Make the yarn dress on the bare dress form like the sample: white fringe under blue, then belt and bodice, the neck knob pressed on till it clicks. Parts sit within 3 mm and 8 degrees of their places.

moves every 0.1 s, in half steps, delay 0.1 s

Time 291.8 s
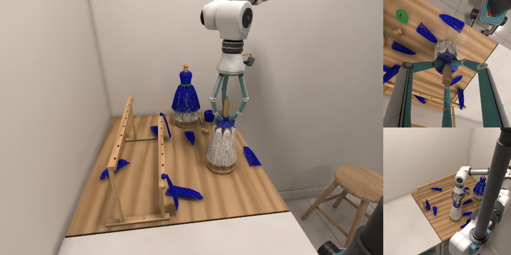C529 R528578409499600497506497400021t500482698i514508699m485509698e579477478

Rt500503499i496497498m505497498
Rt500499500i501500500m499500500
Rt500499500i501501500m499500500
R502494499
R502478499t500499500i501500500m500500499
R502456499t500496500i503501500m498501500
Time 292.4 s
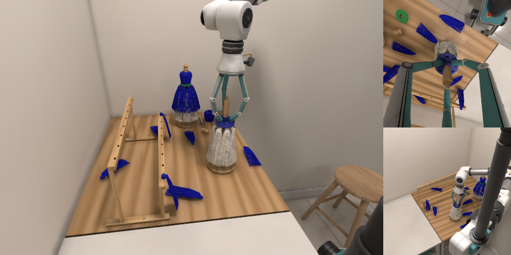C529 R528578409499600498506498400025t500481698i515510699m483510699e579477478

R503430498m497502500
R502410496t500498500i504502500
R502390496t500499501i504502501m498501501
R503386501500502500500t500500501i499499501m501499501
R503406521499508498500t500503501i497498501m503498501
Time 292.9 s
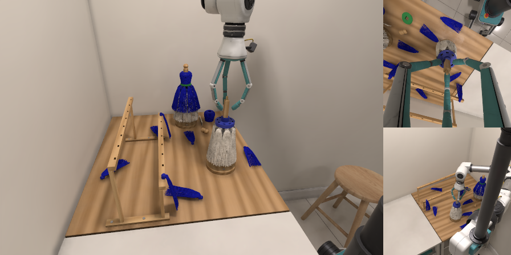C529 R528566409499600497506497400034t500477699i520512699m480512699e582475480

R505444545498514497500t500504500i496497500m504498500
R512502569498524492500t500505500i495497500m505497500
R514554582498530492500t500505500i495497500m505497500
R521602578497534490500t500505500i495497500m505497500
R524632567497534490500t500505500i495497500m505497500
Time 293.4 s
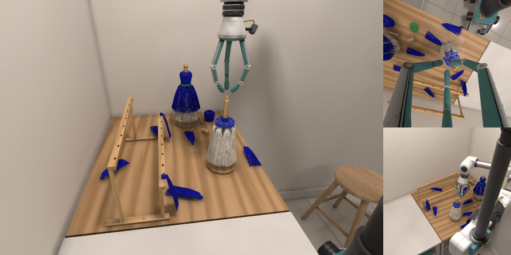C529 R529559419502600496493496400019t500484699i513507700m486508700e590475485

R526650554497532490500t500505500i495497500m505497500
R529658543500530491500t500505500i495497500m505497500
R529662532500528491500t500505500i495497500m505497500
R530662520501526493500t500505500i495497500m505497500
R527654508499522494500t500505500i496498500m505497500e455530473
